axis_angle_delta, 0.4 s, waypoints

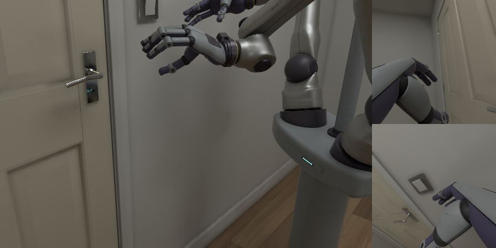R 394 -203 1164, 73 52 -44, 58 -82 -1, 106, tips 16 -12 136, 28 115 137, 5 116 138, -18 116 134. L 596 112 1108, 87 -18 -45, -48 -46 -75, 73, tips 17 -7 137, 27 -96 138, 5 -97 138, -16 -95 134. Camera 735 917 1282, -23 -90 -38, -97 24 2

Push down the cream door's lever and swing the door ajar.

right position: 0.0 0.0 0.0; rotation: 0.50 -0.04 0.86 0.1
left position: 6.8 -7.1 -1.2; rotation: 0.77 -0.04 -0.64 26.6; gripper: 5.9; thumb: 0.0 -0.6 0.0; index: 0.0 0.8 0.0; middle: 0.0 0.8 0.0; ring: 0.0 0.7 0.0
